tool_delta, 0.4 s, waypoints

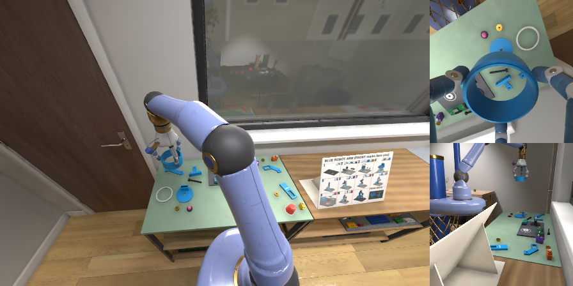R -191 463 431, -1 100 -1, -60 0 80, 86, tips 0 -52 147, 44 25 146, -44 25 146. Base. Camera 1623, 0 66 75, 100 0 0

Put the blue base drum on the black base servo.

R385506496500500511485t500504500i495497500m504498500 B500500500
